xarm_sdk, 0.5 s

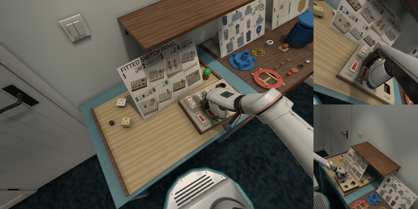R 450 -182 72, 2 -1 -100, 100 1 2, 41, tips 21 36 176, 34 98 178, 9 99 178, -15 61 79, -31 60 72. Base. Camera 262 146 701, 49 -17 -85, -46 -89 -9
arm.set_servo_cartesian([450.4, -182.0, 72.4, 178.9, 0.7, 90.6])
arm.set_gripper_position(258)
arm.move_thumb(21.4, 35.8, 176.4)
arm.move_index(33.9, 98.2, 177.8)
arm.move_middle(9.1, 98.6, 177.8)
arm.move_ring(-14.6, 61.2, 79.3)
arm.move_little(-31.3, 59.8, 72.5)
base.move(0.0, 0.0, 0.0)

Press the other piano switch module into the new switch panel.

arm.set_servo_cartesian([450.5, -181.8, 69.9, 178.9, 0.6, 90.6])
arm.set_gripper_position(311)
arm.move_thumb(21.3, 30.9, 176.5)
arm.move_index(33.9, 103.1, 178.0)
arm.move_middle(9.0, 103.4, 178.0)
arm.move_ring(-14.5, 61.0, 79.4)
arm.move_little(-30.6, 59.7, 72.5)
base.move(0.3, -0.1, 0.0)
